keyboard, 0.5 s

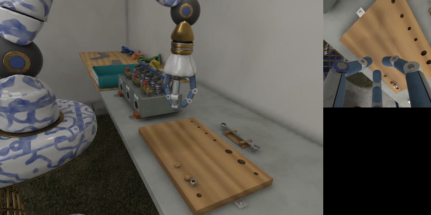R 57 234 555, -1 100 1, 71 1 -70, 23, tips 0 -19 147, 17 10 147, -17 10 147. Base. Camera 354, 2 41 91, 100 -4 0

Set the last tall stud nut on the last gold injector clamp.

> d16 f36 s107 q27 x1
